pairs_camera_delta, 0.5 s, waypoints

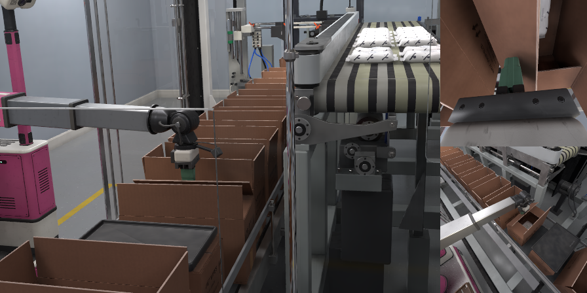R -96 102 1761, 5 96 26, -20 27 -94, 0. Camera 801, -5 -97 -26

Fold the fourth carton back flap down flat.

position x=-2 y=+46 z=-6 rotation rx=-0.1 ry=+0.0 rz=+0.0 grip=+1
